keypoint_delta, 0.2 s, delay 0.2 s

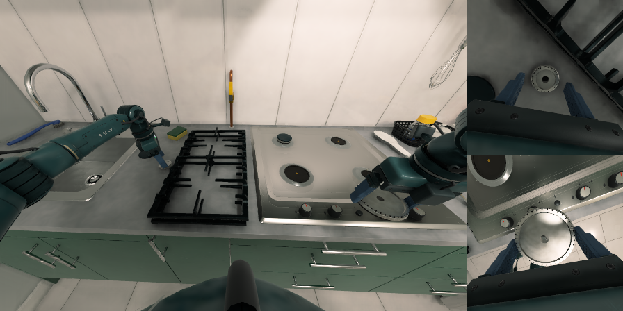R 334 296 215, 3 98 20, 99 0 -17, 97. L -297 413 501, 17 98 10, 47 1 -88, 70. Base. Head 2 38. Camera 451, 0 62 79, 100 0 0

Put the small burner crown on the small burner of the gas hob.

R500500500509499498490499501 L500515500 B500500500 E499500
